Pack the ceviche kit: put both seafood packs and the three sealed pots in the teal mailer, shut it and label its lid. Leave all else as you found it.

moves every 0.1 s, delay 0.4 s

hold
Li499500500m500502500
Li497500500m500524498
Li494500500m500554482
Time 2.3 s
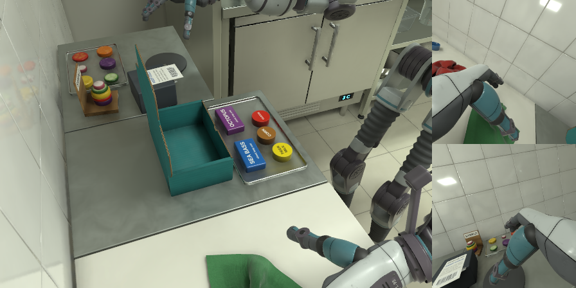C545 R461635522457555428410465527119t521486652i530630654m506630655e614644584 L522625311429555544551499586119t521513652i530370654m506370654e660654363

Li493500499m502565454
Lm503546449
Lm502519465
hold
Lm500502492
Lm500501494
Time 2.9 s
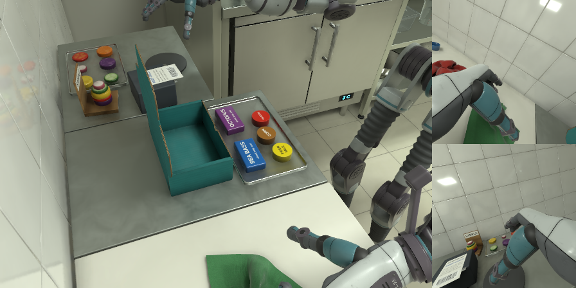C545 R461635522457555428410465527119t521486652i530630654m506630655e614644584 L522625311429555544551499586089t521514652i523373654m507436621e660654363

Ri499500500m500498500
Ri497500500m500476498
Ri494500500m501446482
Ri493500499m502434454
Rm502454449
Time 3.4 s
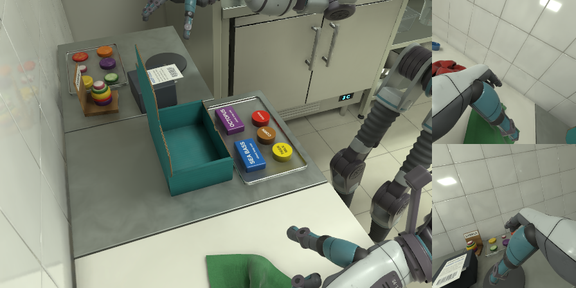C545 R461635522457555428410465527119t521486652i530630654m506630655e614644584 L522625311429555544551499586083t521514652i522374654m508446594e660654363

Rm502481465
Rm501495486
Rm500498492
Rm500500494
B496503497
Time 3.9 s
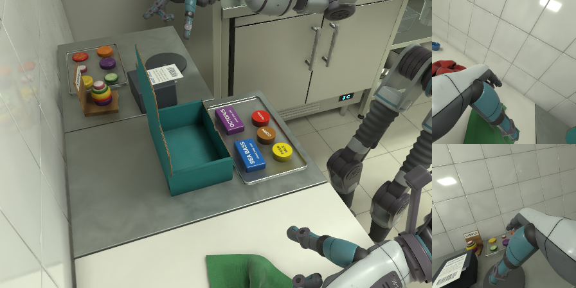C545 R461635522457555428410465527084t521486652i522626654m508557605e614644584 L522625311429555544551499586083t521514652i522374654m508446593e660654363

B487509490
B478516483
B475519481
B480516485
hold
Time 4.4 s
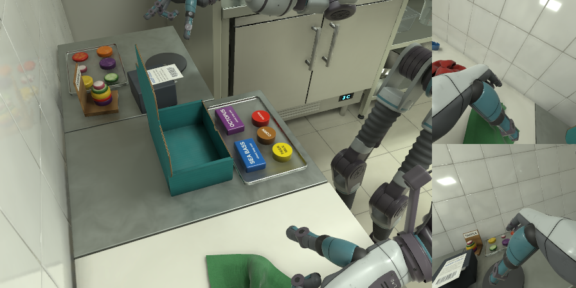C545 R463636524456555429410465528083t521486652i522626654m508555593e618644584 L522626313429555545553498585083t521514652i522374654m508446593e662654363

hold
hold
hold
hold
hold
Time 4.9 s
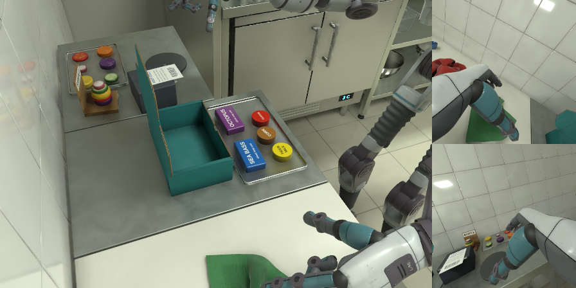C545 R478634532453554431412464532083t521486652i522625654m508555593e634644585 L529624318431554547556499583083t521514652i522375654m508446593e667654362

hold
hold
hold
hold
R505500488502498499500t500502501i499498501
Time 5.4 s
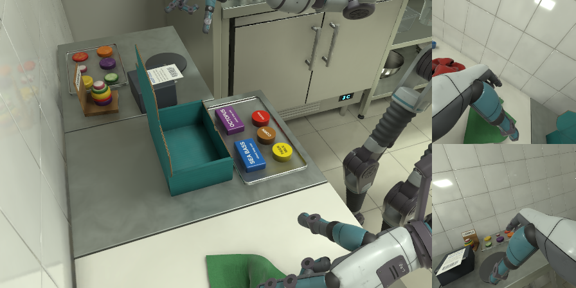C545 R476635532453555431412465532083t521486652i522625654m508555593e633644585 L527625318431554548556499583083t521514652i522374654m508446593e667654362

R509501474505496498500t500505501i499494500
R513501458508493497500t500508501i500491500
R517502446511491496500t500510501i500490500
R519502440512490496500t500511501i500491500
R519502439512489495500i500490500
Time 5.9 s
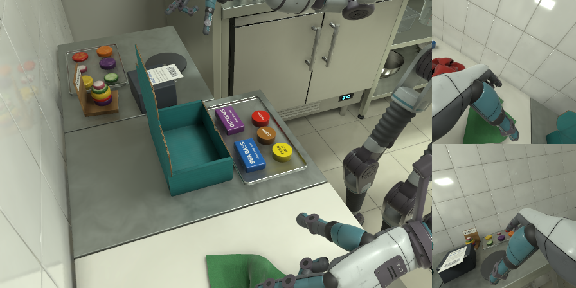C545 R477636528455557431411465529082t521487652i521624654m508555593e632644585 L526625318431555548556499583083t521514652i522375654m508446593e667654362

R520503439512489495500t500505499i500495500
R520503438512489495500t500507499i500495500
R520503438512489495500t500509499
R519503438512489495500t500502500i501494500m500500499
R519503438512489495500t500513500i501484499m500500497
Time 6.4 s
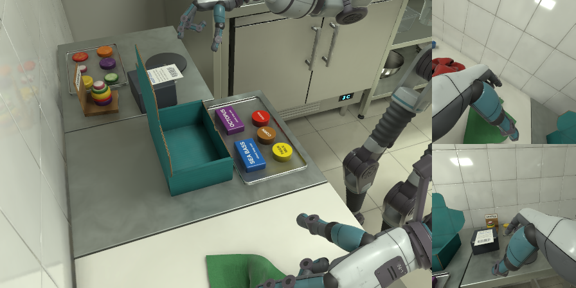C545 R487638499471573438405468507059t522501654i521608655m508555593e625647581 L526625318431555548556499583083t521514652i522375654m508446593e667654362

R520503438512489494500t500502500i500501500m500499500
R520503437512489494500t500501500m500500501
R519504438511489495500
R517510446510490496500
R514517457508492496500
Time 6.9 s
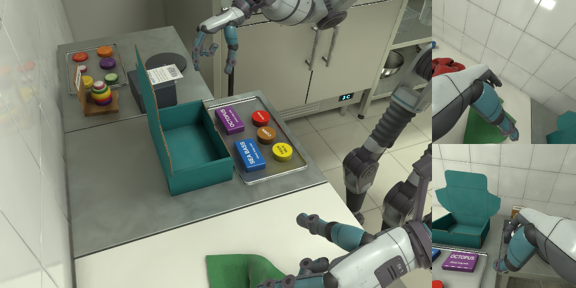C545 R498640466489587452404478482041t522514653i522595654m508555591e603648575 L526625318431555547556499583083t521514652i522375654m508446593e667654362

R508523475504495498500
R503524492
R501516501
hold
R499500500
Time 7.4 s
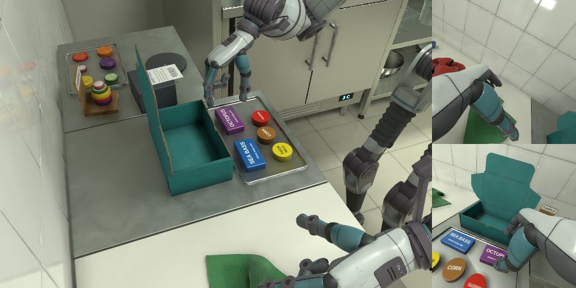C545 R507648438503595469407491463047t522512653i522604655m508555593e580650555 L526626318431555548556498583083t521514652i522374654m508446593e667654362

hold
hold
hold
R500511501500500499500t500504500i500496500
R500522502t500505500i500495500
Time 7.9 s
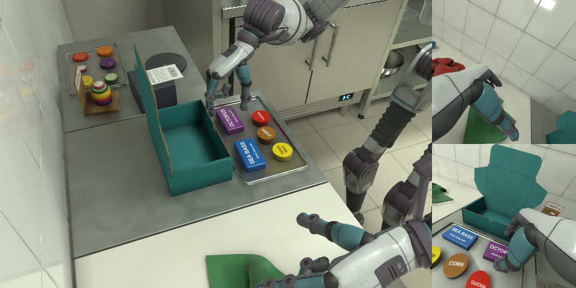C545 R508652438503595469408491463047t522512653i522604655m508555593e582651556 L526625318431555548556499583083t521514652i522375654m508446593e667654362

R500526502t500505500i500495500
R500521501t500504500i500495500
R500513500t500504500i500495500
Ri500495500
Rt499504500i500495500
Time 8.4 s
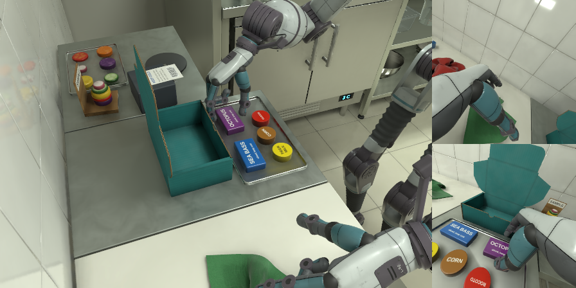C545 R508658438504595469408492463042t522515653i522600655m508555593e584651557 L526625318431555548556498583083t521514652i522375654m508446593e667654362

Ri500499500
Rt498504500
Rt498505500
hold
Ri500499500
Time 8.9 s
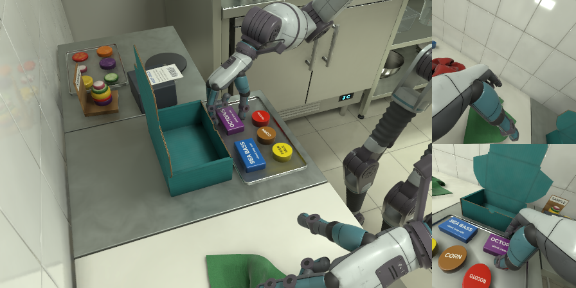C545 R508661439505595469407493463037t523518653i521596655m508555593e586652558 L527625318431555548556499583083t521514652i522375654m508446593e667654363

R499506499t498498500i500502500
R499498499t498494500i500506500
R499489499t498491500i500508500
R500477499t498492500i500505500
R500472500t500497500
R499478500500500502500
R498489499500499502500t500501500
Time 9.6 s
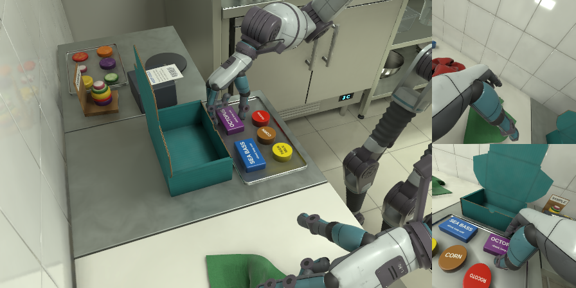C545 R508660439505595469407493463042t522516653i521601655m508555593e585652557 L526626318431555548556498583083t521514652i522375654m508446593e667654362

R498503499t500501500
R499513500
R500512500
R500505500
hold
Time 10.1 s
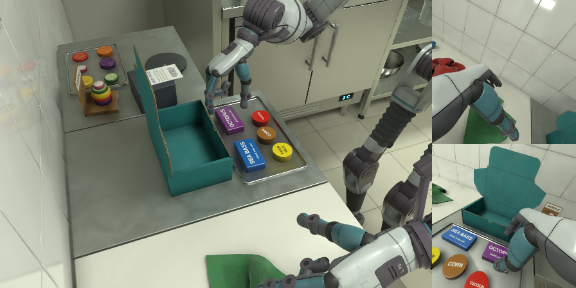C545 R507650438502595469408490462048t521511653i521604655m508555593e582650557 L526625318431555548556499583083t521514652i522375654m508446593e667654362

hold
R501510501500500499500t500501500i500499500
R501518501t500505500i500496500
R501522501500500499500
R500518500t500504500i500496500
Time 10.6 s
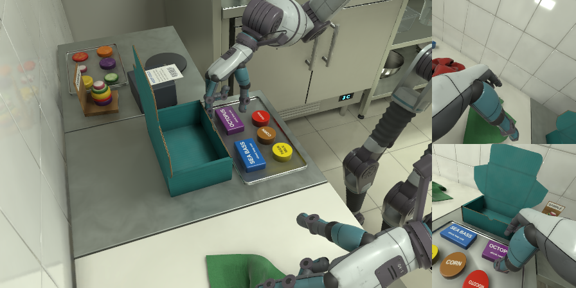C545 R507654438502595469408490462048t521511653i521604655m508555593e583651557 L526625318431555548556499583083t521514652i522375654m508446593e667654362

R500512500t500504500i500495500
Ri500495500
Rt499504500i500495500
Rt499504500i500495500
Ri501494500
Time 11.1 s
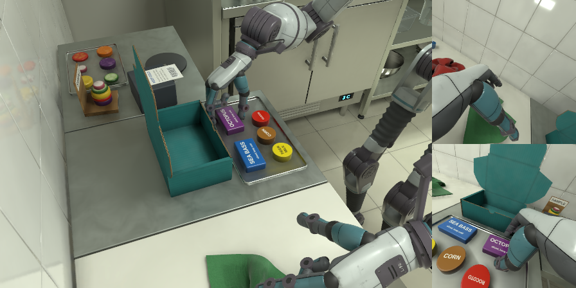C545 R507661439504595469408492462040t522516653i521599655m508555593e586652558 L527625318431554548556499583083t521514652i522374654m508446593e667654363

Ri500499500
Rt499505500
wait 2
Rt499505500
R499507498
R499497498
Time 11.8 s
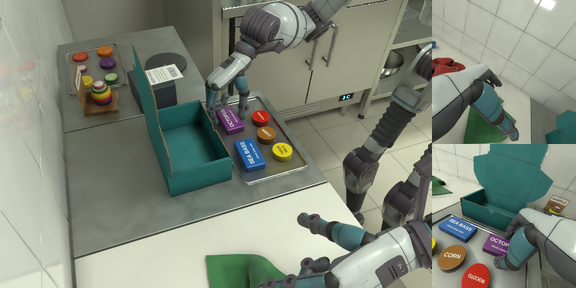C545 R507661439505595469408493462037t523517653i521596655m508555593e586651558 L527625318431554548556499583083t521514652i522375654m508446593e667654363

R499484498t499503500i500496499
R499464499t500506500i501491499m500500497
R499452499t500511499i501487498m500499496
R494454490t500511498i501488498m500500496
R486463479500501500500t499498500i499502501m500500503
R477479467t499497501i499503502
R471494459t500500501i500500501
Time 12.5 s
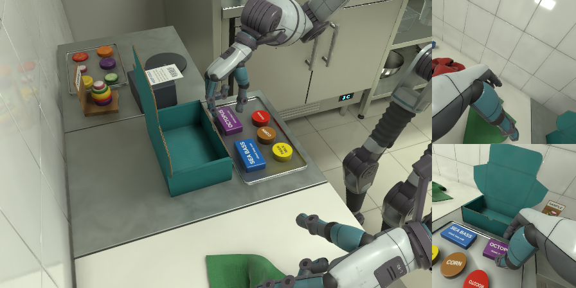C545 R507651438504595469408491462028t522523653i522590654m508555591e583651557 L526625318431555548556499583083t521514652i522375654m508446593e667654362

R470502456t500504500i501495500
R470502456t500506500i501494500
R470501456499501500500t500505500
R471502458t500504500i500495500
R477503466500501501500t500504500i500495500
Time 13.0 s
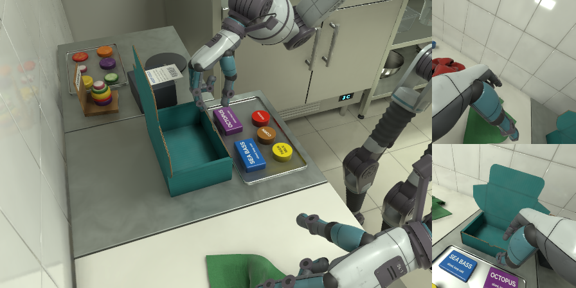C545 R495638421504595469408492463020t522529653i523584655m509554593e564648535 L526625318431555547556499583083t521514652i522375654m508446593e667654362

R484502476t500504500i501495500
R492501488t500504500i501495500
Rt500504500i501495500
Rt499504500i500495500
Rt499504500i500495500
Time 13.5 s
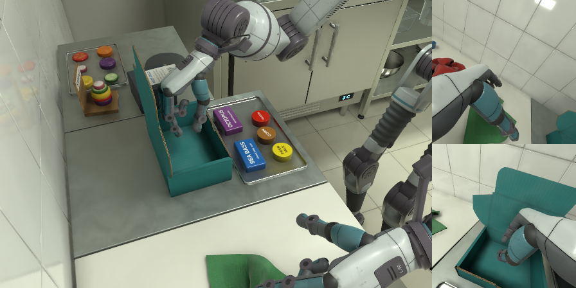C545 R482639403504595469407492464010t522535653i523577655m508554593e556645518 L526625318431555547556498583083t521514652i522374654m508446593e667654362

Rt500504500i501495500
Rt500504500i501495500
R500501499t500504500i500496500
Rt500504500i500497500
R500501500t500504500
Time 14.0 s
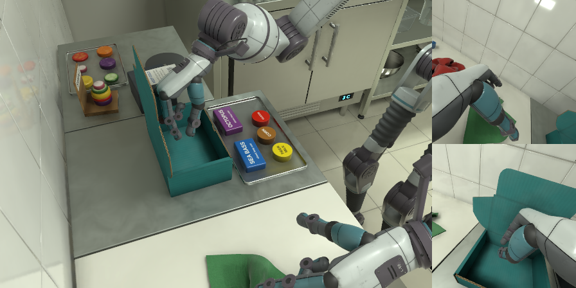C545 R481639401503595469407491464001t521541653i524570655m508554593e555645515 L526625318431555548556499583083t521514652i522375654m508446593e667654362

Rt500504500
Rt500505500
Rt500502499i500497499
R502500504t500497500i500501500
R508501512t500483501i498516502
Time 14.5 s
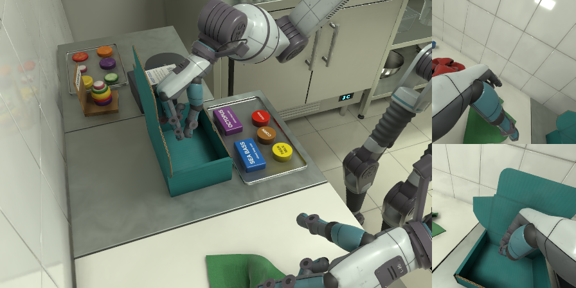C545 R481639401503595469407491464000t521547653i525565655m508554593e555645515 L526625318431555548556499583083t521514652i522375654m508446593e667654362

R515502524t500470500i497530501e509504526
R523503535500499500500t500469500i498529500
R528503542t500479499i498523498
R530505546500499499500i499513498
R530504547500499499500
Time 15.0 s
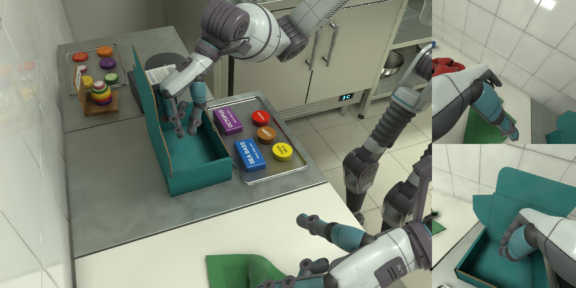C545 R483640404503595469407491464006t521538654i524575657m508554593e556646517 L526625318431554548556498583083t521514652i522375654m508446593e667654362

R531504546
R527509541501499499500
R521519532
R513524519500499499500
R505525508
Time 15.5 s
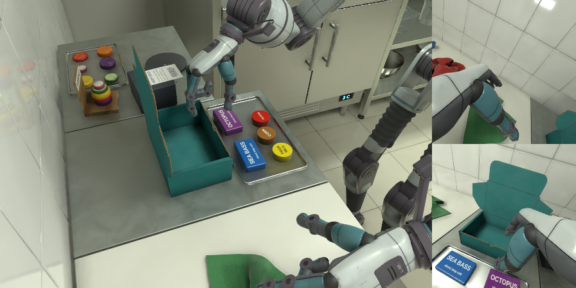C545 R500641430503595468408490463047t521512653i521604655m508554593e571649545 L526625318431554548556499583083t521514652i522375654m508446593e667654363

R500518501
hold
hold
hold
hold
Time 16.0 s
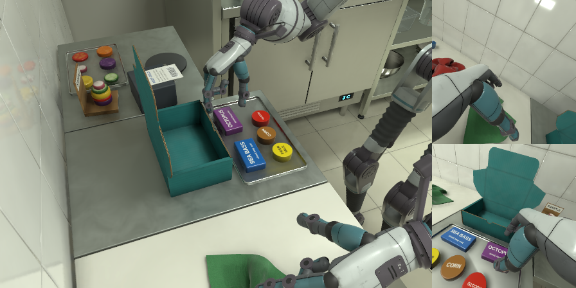C545 R506651439504595468408491462047t521511653i521604655m508554593e581650557 L526625318431554548556499583083t521514652i522374654m508446593e667654363

hold
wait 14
R500506500t500505500i500496500
R500514500t500506500i500495500
R500519500t500506500i500495500
R500519499t500504500i500495500
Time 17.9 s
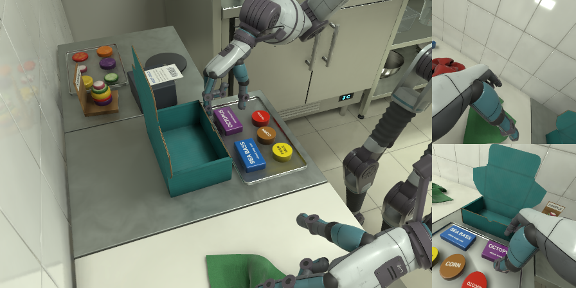C545 R506652439504595468408491462047t521511653i521604655m508554593e582650557 L526625318431555548556499583083t521514652i522375654m508446593e667654363

R500518499t500504500i500495500
R500514500t500499500i500495500
R500509500i500495500
Ri500495500
R500508499i501495500
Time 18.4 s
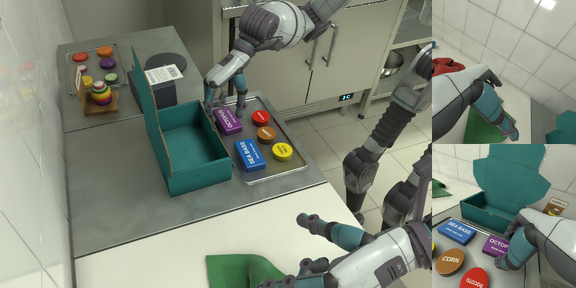C545 R506660439504595468408492462037t522518653i521597655m508554593e585651558 L526625318431555548556499583083t521514652i522375654m508446593e667654363

Ri500495500
Rt498501500i500498500
Rt498506500i500494499m500500498
R501506499t499510499i502490498m500499496
R500496499t499512499i502488498
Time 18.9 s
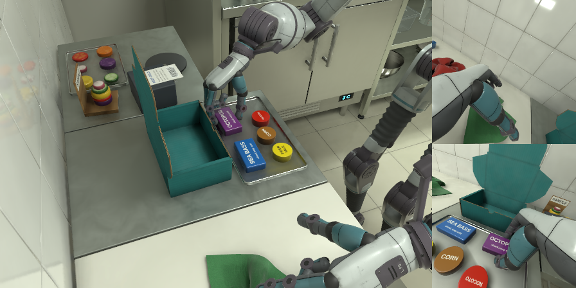C545 R506661439505595469408492461033t523519653i522591655m508554593e585651558 L527625318431555548556499583083t521514652i522375654m508446593e667654363

R500483499m500500496
R500463499t500511499i501487498m500500496
R500451498500500501500t501512499i501488498m500500496
R494453490m500500496
R486462480500501500500
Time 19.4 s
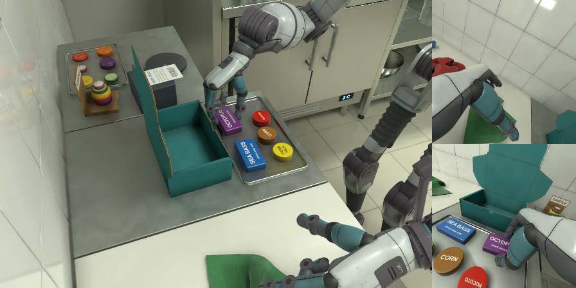C545 R506660439505595469408492462029t522522653i522589655m509554589e585651558 L526626318431555548556498583083t521514652i522375654m508446593e667654363

R478479468m500500496
R473494459
R471501456m500501497
R471501456
R471501457500501501500
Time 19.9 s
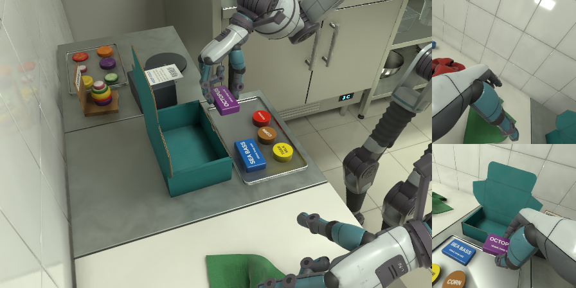C545 R502638433504595468408491463029t522522653i522589655m509554583e572648550 L526625318431555547556499583083t521514652i522375654m508446593e667654363

R472502459t502513498m500501499
R477502466
R484501476
R492501488
hold
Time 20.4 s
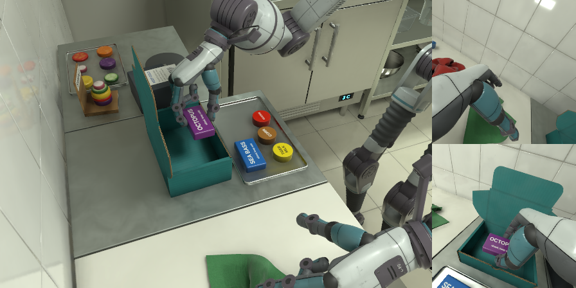C545 R485638408504595469407492463030t522522653i522589655m509555579e557646522 L526625318431555547556499583083t521514652i522375654m508446593e667654363

hold
hold
R501511502499502500500e504503506
R501523504499503500500
R501534503500502500500
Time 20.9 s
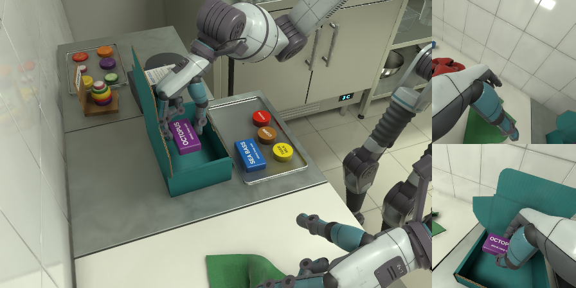C545 R480639401504595469407491463030t523522653i522589655m509556579e555644515 L526625318431555548556499583083t521514652i522375654m508446593e667654363

R500536501500501500500
R501535500
R500528500
R500520500
R500513500
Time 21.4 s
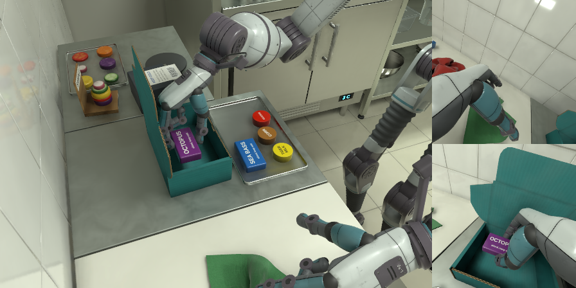C545 R481649402503595468406491466030t523522653i522589655m509556579e558647518 L526625318431555548556499583083t521514652i522375654m508446593e667654362

R501507500
hold
hold
R500502500t501506499i501494499
Rt500499500i500499500
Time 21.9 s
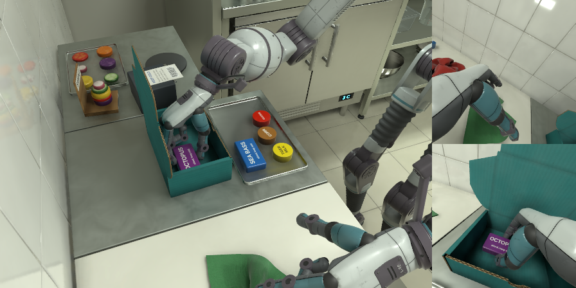C545 R481661402503595468406491466030t523522653i522589655m509556579e564651520 L526625318431555548556499583083t521514652i522375654m508446593e667654362

Ri500501500
R500501500t500499500
Rt500498500
Ri500500499
Rt500493500i500504499m500500501
R500499500t499489500i500510500m500499506
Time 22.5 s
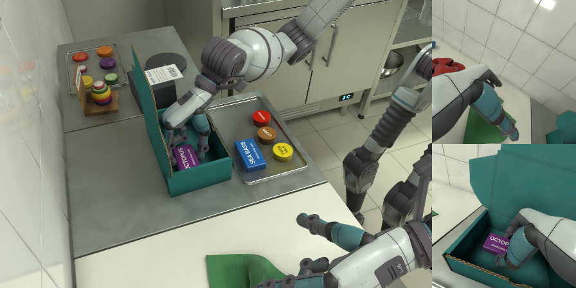C545 R481661402503595468406491466031t523522653i522592655m509556579e564650520 L526625318431555548556499583083t521514652i522375654m508446593e667654363

R501491500t498486500i500512500m500498509
R502481501t498488500i500507500m500498509
R505471502t499498500m500500507
R509465503t500504500m500501505
R515459504501498501500t500506500
R522459505503495502500e486490505
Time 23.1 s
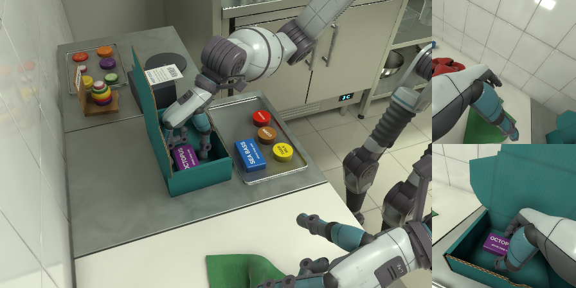C545 R481659402503595468406491466048t522510653i522603654m509554586e563650519 L526625318431555548556498583083t521514652i522375654m508446593e667654362

R536474504507486506500
R548491502511477509500
R554500502513473511500
R555502502514472512500
R556505501514472512500
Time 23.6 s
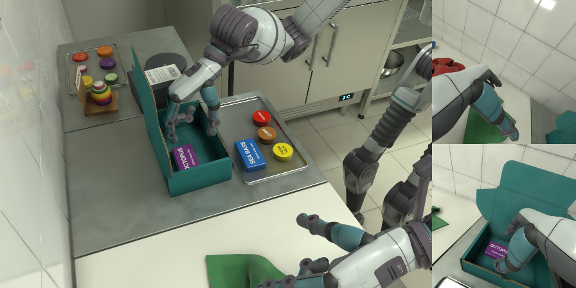C545 R488641404501595470408490463046t521512653i522603654m509555592e558647520 L526625318431554548556499583083t521514652i522374654m508446593e667654362

R557505501514472511500
R556504501514472511500
R555506502513472510500
R548514502511476509500
R537521501509481507500
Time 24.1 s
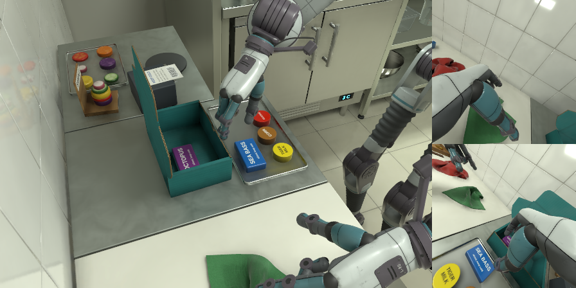C545 R515639406489599491437486423046t521512653i522603654m509555593e554642531 L526625318431554548556499583083t521514652i522375654m508446593e667654362

R521525500506489503500
R507524500
R501515500
R500505500
hold
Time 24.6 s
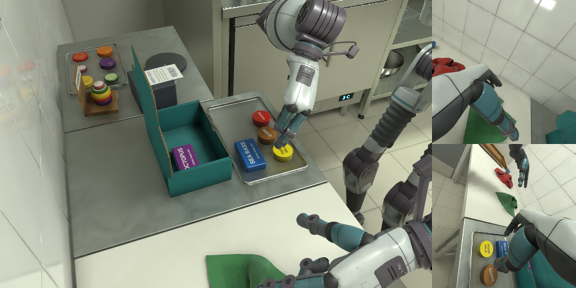C545 R540645407471596504479498402046t521512653i522603654m509555593e551639534 L526625318431555548556499583083t521514652i522375654m508446593e667654362

hold
R501511499500499500500t500502500i500497500
R501521499t500505500i500494500
R501525500
R500521500t500505500i500495500
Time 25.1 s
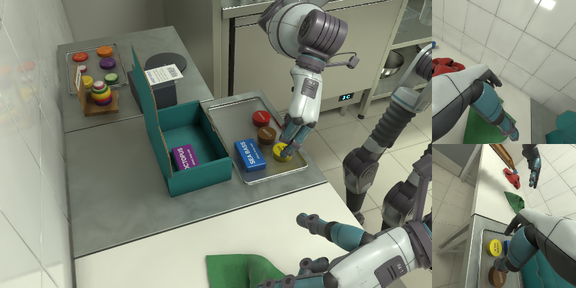C545 R542651407471596505482500402046t521512653i522603654m509555593e553640535 L526625318431555548556499583083t521514652i522374654m508446593e667654362

R500513500t500504500i500495500
Rt500504500
Rt500504500i500496500
Rt500504500i500496500
Rt500504500i500496500
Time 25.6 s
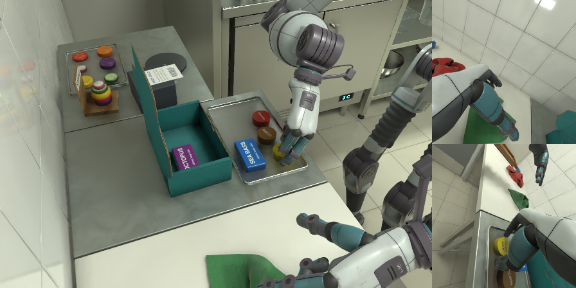C545 R542661407471596505483500401038t521517653i522597654m509555593e556642538 L526625318431555548556499583083t521514652i522375654m508446593e667654362

Rt500504500i500496500
Rt501504500i501496500
R500501500t501501500i500499500
Rt501505499i500495499m500500498
Rt501510499i501491499m500499496
R500495500t501511498i501490498
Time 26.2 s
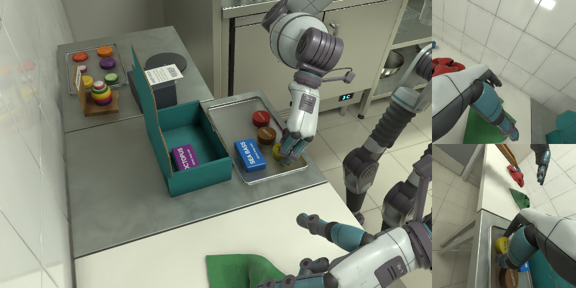C545 R543661407471595505483500401029t521523653i522591654m509555593e557642538 L526625318431555548556499583083t521514652i522375654m508446593e667654362

R500484500t501512498i501489498m500500496
R499469500500502500500i501488498m500500496e488493490
R500456499500506500500m500500496e485492481
R492454500500509500500m500500496e485493477
R478462503500511500500e485492481
R464476506501511500500m500500496
R454489507501510500500
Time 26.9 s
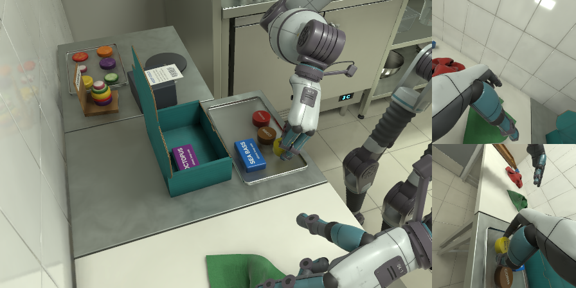C545 R542655407471595505482500402026t521525653i522589654m509554587e554641536 L526625318431555548556499583083t521514652i522375654m508446593e667654362

R448498508500509500500
R447501509500508500500m500501498
R448501509500508500500
R448501508500508501500
R448501508500508501500
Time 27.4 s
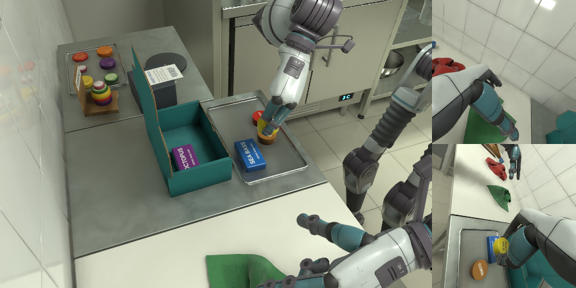C545 R529638409472596511464500407026t521525653i522589654m509554581e547636530 L526625318431554548556499583083t521514652i522375654m508446593e667654362

R448501508500508501500
R448501509500508501500
R449501509499508501500
R455501507499507501500
R465501505500505501500
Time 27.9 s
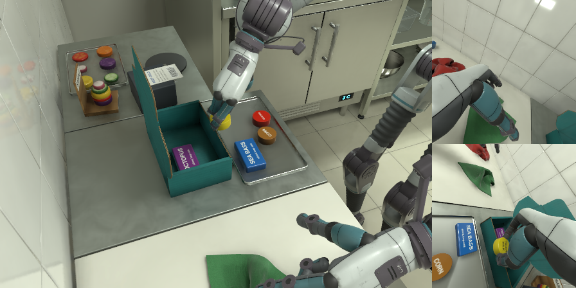C545 R500639414475596515451501413026t521525653i522589654m509555579e542631532 L526625318431555548556499583083t521514652i522375654m508446593e667654362

R479500503500503501500
R491499501
R499500500
hold
hold
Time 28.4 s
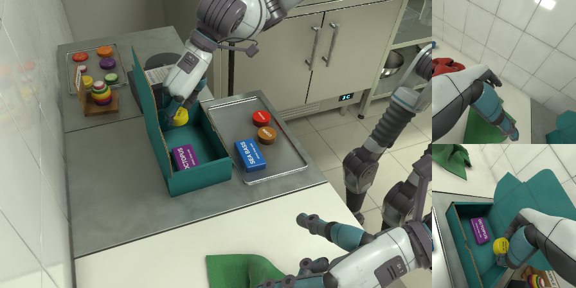C545 R474640419477596518439500421026t521525653i522589654m509555579e538627530 L526625318431555547556499583083t521514652i522375654m508446593e667654362

hold
R501511502
R502522503
R502533502
R500537500e510509506
